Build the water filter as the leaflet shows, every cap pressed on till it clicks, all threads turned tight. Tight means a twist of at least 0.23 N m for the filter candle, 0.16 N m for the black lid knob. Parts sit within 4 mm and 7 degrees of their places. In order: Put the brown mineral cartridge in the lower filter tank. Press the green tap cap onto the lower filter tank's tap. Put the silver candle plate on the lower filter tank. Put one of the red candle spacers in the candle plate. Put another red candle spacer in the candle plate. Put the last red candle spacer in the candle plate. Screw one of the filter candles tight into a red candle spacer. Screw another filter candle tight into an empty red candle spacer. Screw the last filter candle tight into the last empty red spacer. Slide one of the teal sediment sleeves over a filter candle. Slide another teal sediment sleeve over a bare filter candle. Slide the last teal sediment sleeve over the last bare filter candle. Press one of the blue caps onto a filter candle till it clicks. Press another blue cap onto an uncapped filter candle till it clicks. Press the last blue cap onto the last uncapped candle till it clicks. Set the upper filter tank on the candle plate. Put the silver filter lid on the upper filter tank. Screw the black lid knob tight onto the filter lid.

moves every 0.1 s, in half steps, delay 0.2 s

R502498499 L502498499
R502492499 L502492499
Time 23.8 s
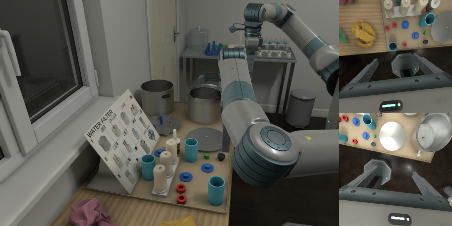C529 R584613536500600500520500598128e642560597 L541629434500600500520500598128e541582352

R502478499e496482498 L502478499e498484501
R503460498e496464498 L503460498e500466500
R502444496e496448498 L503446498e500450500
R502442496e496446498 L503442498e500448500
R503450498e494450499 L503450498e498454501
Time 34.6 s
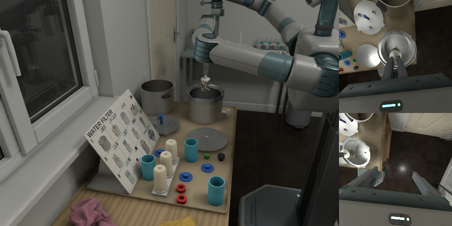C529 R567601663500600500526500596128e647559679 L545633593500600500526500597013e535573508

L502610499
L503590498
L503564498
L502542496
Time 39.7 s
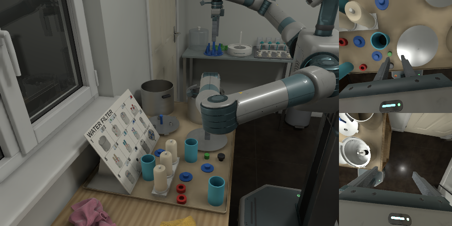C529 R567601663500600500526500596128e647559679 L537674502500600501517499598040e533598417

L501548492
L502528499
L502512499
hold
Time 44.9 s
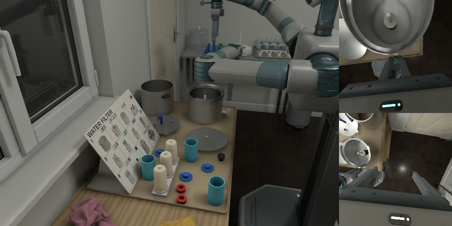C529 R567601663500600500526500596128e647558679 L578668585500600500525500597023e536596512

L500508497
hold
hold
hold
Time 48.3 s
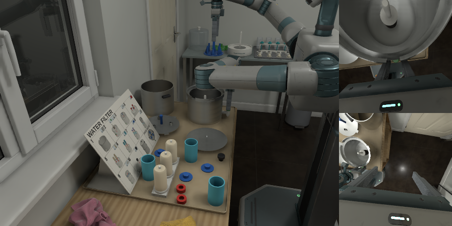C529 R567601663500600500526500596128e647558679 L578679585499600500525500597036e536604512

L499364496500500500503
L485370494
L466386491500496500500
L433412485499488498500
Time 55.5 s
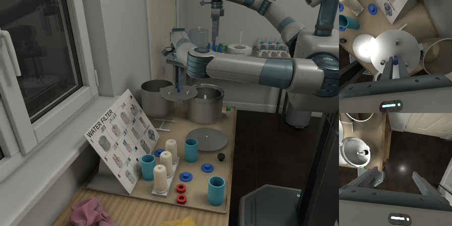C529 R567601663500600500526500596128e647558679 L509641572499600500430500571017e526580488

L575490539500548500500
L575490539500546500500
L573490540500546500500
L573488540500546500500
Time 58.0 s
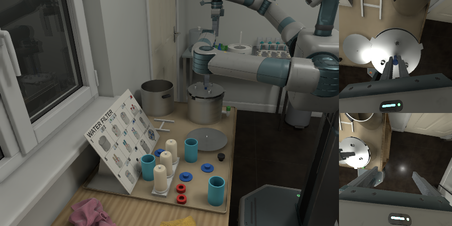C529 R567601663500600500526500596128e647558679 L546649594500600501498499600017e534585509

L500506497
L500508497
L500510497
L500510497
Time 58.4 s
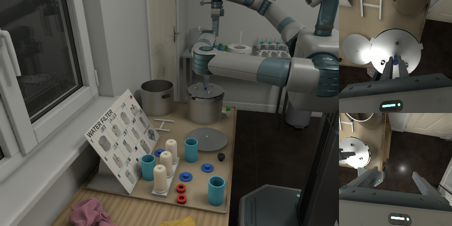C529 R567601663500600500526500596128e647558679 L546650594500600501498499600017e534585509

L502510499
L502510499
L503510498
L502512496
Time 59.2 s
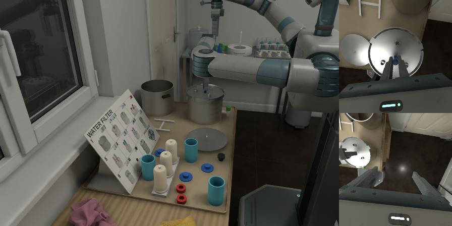C529 R567601663500600500526500596128e647558679 L546654594500600501498499600017e534588509

L502500499500502500515
hold
hold
hold
L502490496
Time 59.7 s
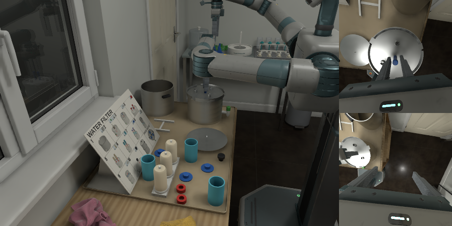C529 R567601663500600500526500596128e647558679 L546655594500600500499500600032e534588509

L502476496
L502454496
L502430496
L501424484
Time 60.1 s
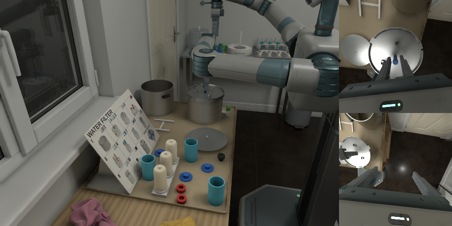C529 R567601663500600500526500596128e647558679 L546653594500600500499500600032e534588509

L502434466
L501462436500498500522
L500490404
L499514380500500500500
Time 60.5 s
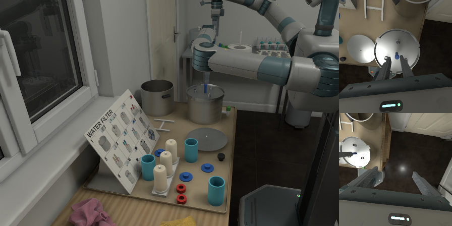C529 R567601663500600500526500596128e647558679 L546642591500600501499499600032e533581507

L499528367
L501538363
L500542362
L500542362
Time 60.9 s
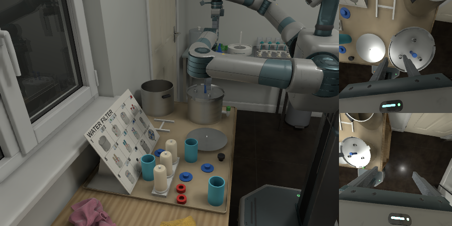C529 R567601663500600500526500596128e647558679 L545644572499600501499499600054e527582491

L500542362
L501542363
L501542363
L498542363
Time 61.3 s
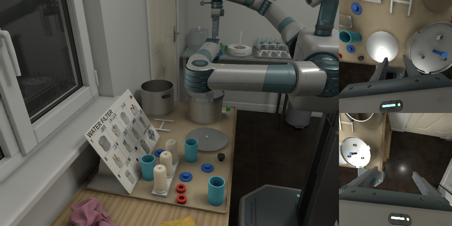C529 R567601663500600500526500596128e647558679 L545651550499600501499499600054e523587470

L498542363
L498542363
L501542363
L501540363
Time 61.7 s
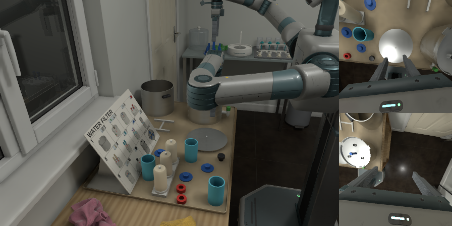C529 R567601663500600500526500596128e647558679 L545658527499600501499499600054e524592447

L501540363
L500540364e559514359
L500542364
L500542364
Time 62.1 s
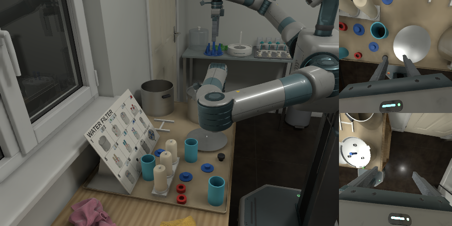C529 R567601663500600500526500596128e647558679 L544665505500600501499499600054e530597423

L500542364
L498542363
L500542364
L499544367
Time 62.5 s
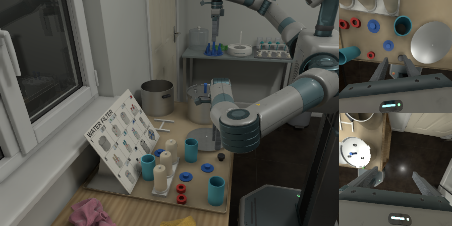C529 R567601663500600500526500596128e647559679 L544673483500600501499499600054e543599400

L501546376e601490405
L500550394e585494427
L499552420
L501550449
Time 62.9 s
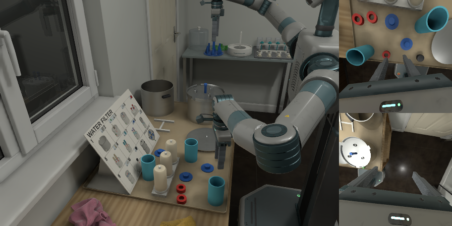C529 R567601663500600500526500596128e647559679 L544680461500600501499499600054e561600381

L502540473
L501526489
hold
hold
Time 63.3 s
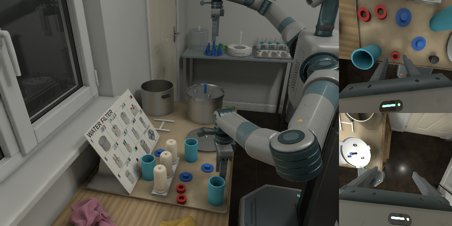C529 R567601663500600500526500596128e647558679 L544688453500600501499499600054e569600374

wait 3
L500500500
L500500503
hold
hold
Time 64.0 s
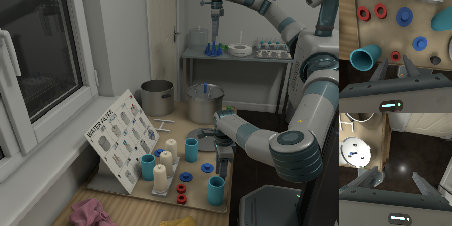C529 R567601663500600500526500596128e647558679 L544689453500600500499500600054e569601374

hold
hold
L503512500
L501526502500498500500
L501536502
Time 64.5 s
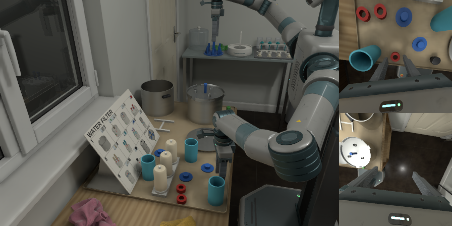C529 R567601663500600500526500596128e647558679 L543689453500600500499500600054e569601374

L500536500
L502528499
L502520499
L502510499
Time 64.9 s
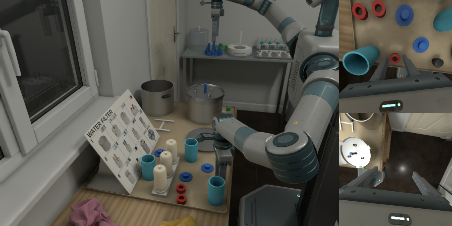C529 R567601663500600500526500596128e647558679 L543694453500600500498500600054e568603375

hold
hold
L503500500500500500474
hold
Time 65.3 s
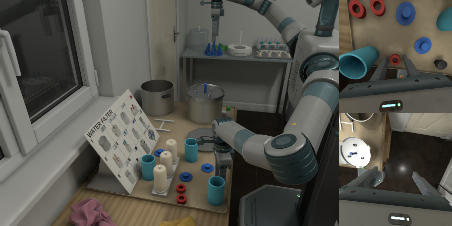C529 R567601663500600500526500596128e647558679 L543697453500600500498500600054e568604376

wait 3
L502498499500500500490
hold
hold
L501484502
L502466509
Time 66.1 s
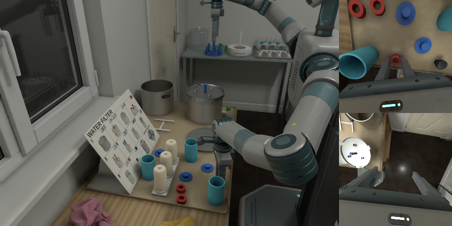C529 R567601663500600500526500596128e647558679 L543697453500600500498500600036e568604376

L504442535
L506428564
L508426597e420494566
L510432618e399496592
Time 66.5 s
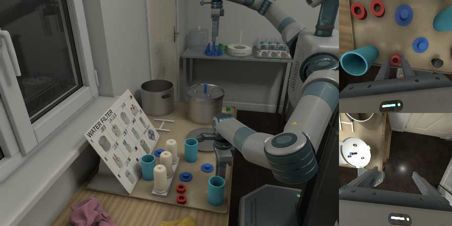C529 R567601663500600500526500596128e647558679 L544693455500600500498500600036e567603376

L512440631e389496612
L513444636
L514446637
L514446637
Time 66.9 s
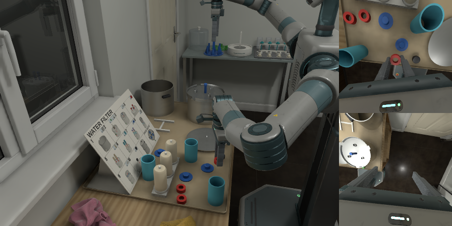C529 R567601663500600500526500596128e647558679 L545682473500600500498500600036e552602389

L514448637
L513446636
L513448636e435476653
L513446636
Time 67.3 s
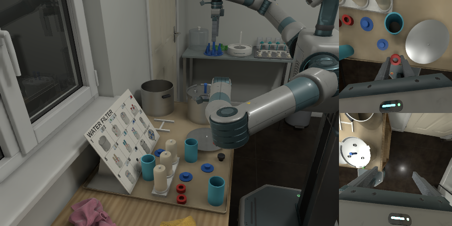C529 R567601663500600500526500596128e647558679 L547673496500600500498500600036e536601412

L513446636
L514446637
L514448637
L513448636
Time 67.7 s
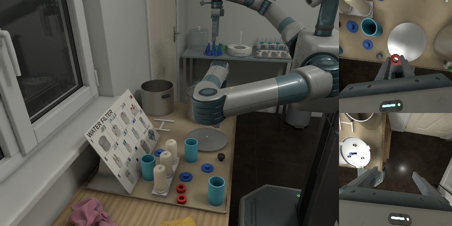C529 R567601663500600500526500596128e647558679 L548664518500600500498500600036e526597437

L513448636
L513446636
L513446636
L515446635e518460632
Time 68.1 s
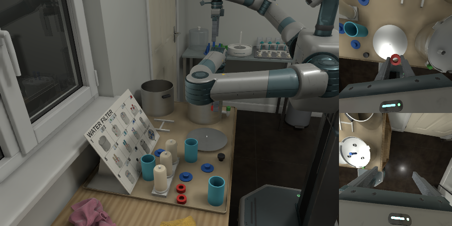C529 R567601663500600500526500596128e647558679 L550656542500600500498500600036e523592462

L513446636
L513446636
L513448636
L513454636
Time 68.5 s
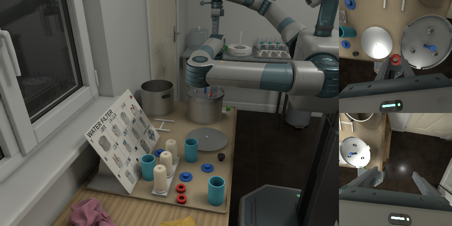C529 R567601663500600500526500596128e647559679 L552647565500600499498501600036e525586485

L512466634
L512482627
L509510604
L507536575
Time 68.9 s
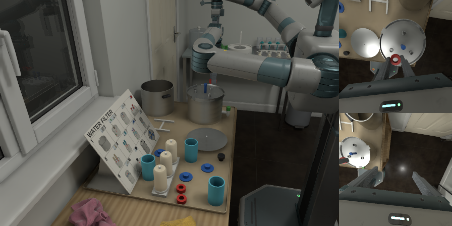C529 R567601663500600500526500596128e647559679 L554640588501600499498501600036e533580506

L503560543
L501570517
L500562503
L500544497
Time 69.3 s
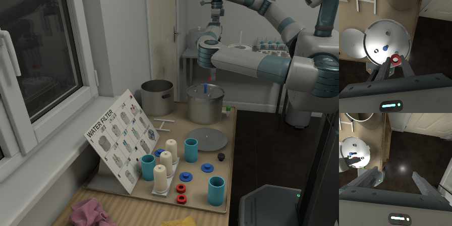C529 R567601663500600500526500596128e647558679 L555644603500600500498500600036e540582519

L500524497
hold
hold
hold
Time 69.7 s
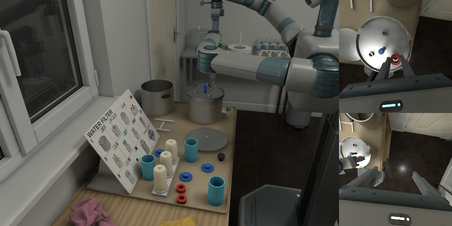C529 R567601663500600500526500596128e647558679 L555652604500600500498500600036e540588520

L502498496
hold
L502500496
L502502496
L502506496
L502508496
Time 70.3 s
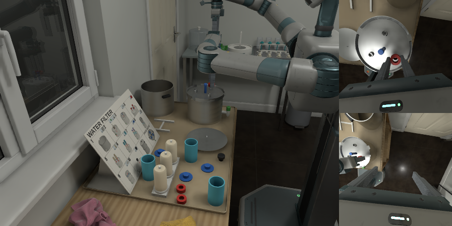C529 R567601663500600500526500596128e647558679 L555653604500600500498500600036e539588519

L502510496
L500510497
L500510497
L500510497
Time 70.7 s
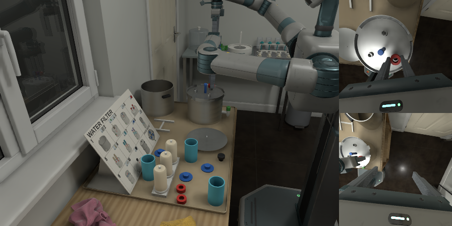C529 R567601663500600500526500596128e647558679 L555655603500600500498500600036e539589519

L503510498
L503510498
L502510499
L502510499
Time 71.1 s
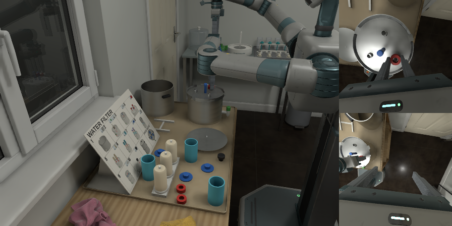C529 R567601663500600500526500596128e647558679 L555657603500600500498500600036e539590519

L500508497
hold
hold
hold
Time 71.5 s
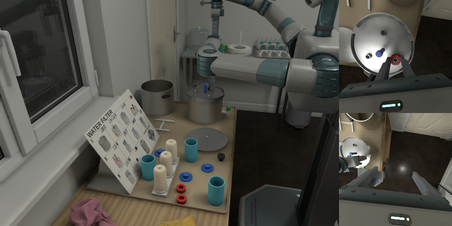C529 R567601663500600500526500596128e647558679 L555659603500600500498500600036e539591519

hold
hold
L502498496
hold
hold
L502498496
hold
hold
L502498496500500500512
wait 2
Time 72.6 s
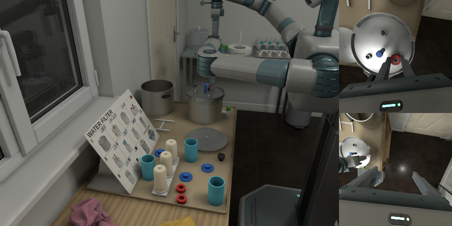C529 R567601663500600500526500596128e647558679 L555659603500600500498500600036e539591519

hold
L502490499
L502476499
L502448496
L501418494
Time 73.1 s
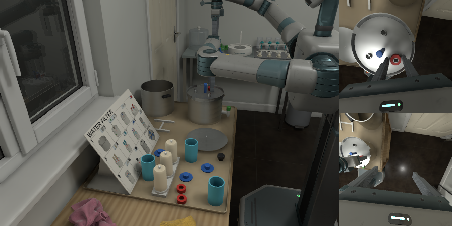C529 R567601663500600500526500596128e647558679 L555658603500600500498500600048e539591519

L497400482
L492398463
L483416435500498500506
L471438406500496500500
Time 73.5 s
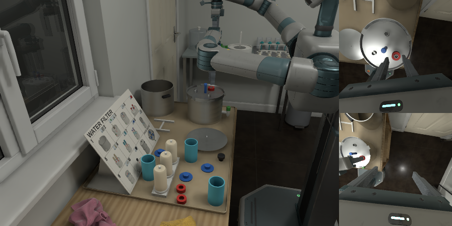C529 R567601663500600500526500596128e647558679 L555646602500600500498500600048e539585518

L463466382500492500500
L459488368500490500500
L458506363499486498500
L458520363497482500500
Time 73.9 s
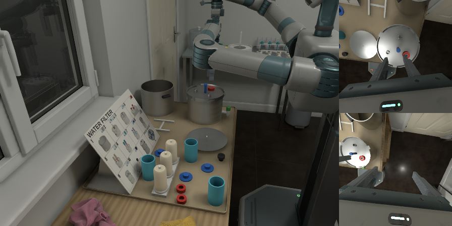C529 R567601663500600500526500596128e647558679 L550636587499600501495499600054e533578506

L458528363497480500500
L460534365497478500500
L460536365499478498500
L460538365499478498500
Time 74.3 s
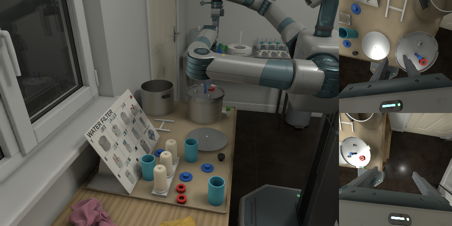C529 R567601663500600500526500596128e647559679 L543639565499600501485499599054e526580485

L460538365499478498500
L458538366500478500500
L459540368500478500500
L459540368498478501500
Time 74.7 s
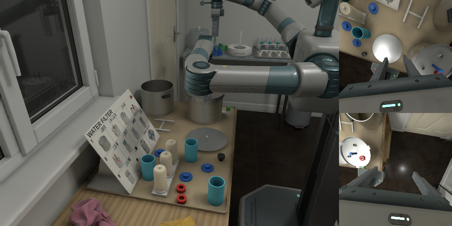C529 R567601663500600500526500596128e647559679 L536646543500600501473499596054e523585462

L459538368497478500500
L461538366499478498500
L458538366500478500500
L458538366500478500500e547520374
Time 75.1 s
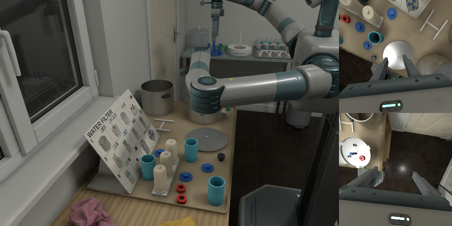C529 R567601663500600500526500596128e647559679 L529652521500600500461500592054e525590439

L460538365498478501500e552516380
L459538368498478501500e555512387
L459540368500478500500e560514391
L459538368500478500500
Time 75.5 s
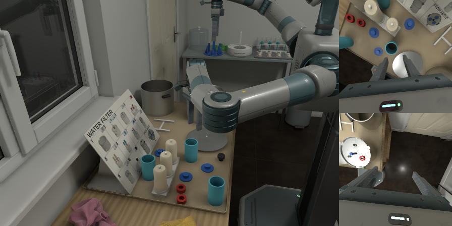C529 R567601663500600500526500596128e647558679 L521659499500600501450499586054e533594417

L459538368500478500500
L461540366498480501500
L459542368498482501500
L459548370498484501500
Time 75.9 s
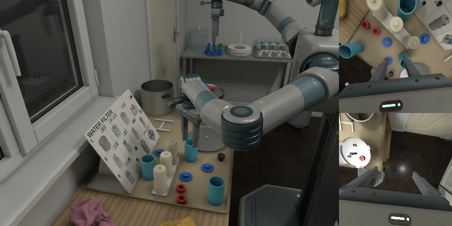C529 R567601663500600500526500596128e647558679 L514666477500600501439499579054e543596399

L462556378500488500500
L466566390500490500500
L473572412
L481572439
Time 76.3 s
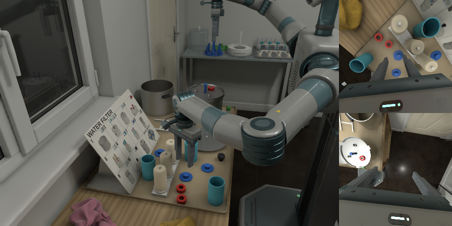C529 R567601663500600500526500596128e647558679 L508674456500600501432500574054e554598387

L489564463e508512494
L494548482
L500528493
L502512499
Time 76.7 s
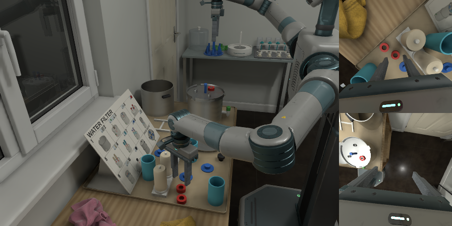C529 R567601663500600500526500596128e647558679 L504686446500600501431500572054e559602383

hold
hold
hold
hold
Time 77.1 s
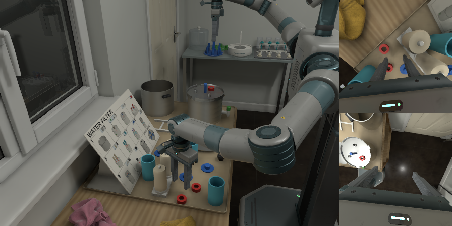C529 R567601663500600500526500596128e647558679 L504689446500600500431500572054e559602383

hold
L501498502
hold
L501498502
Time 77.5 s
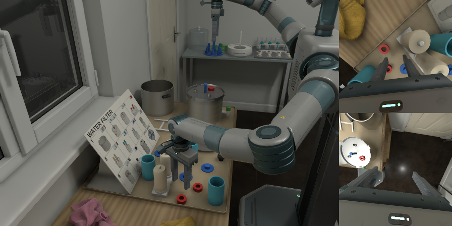C529 R567601663500600500526500596128e647558679 L504689446500600500431500572054e559602383

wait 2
L511498501
L524498502
L544498502
L561498504
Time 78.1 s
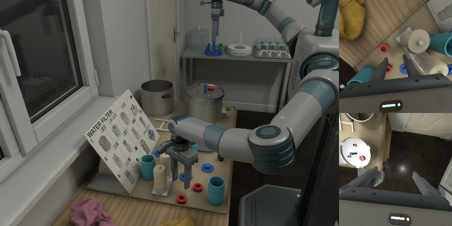C529 R567601663500600500526500596128e647558679 L504689446500600500431500572054e559602383

L572502505
L572506505
L559518505
L541528501500498500500
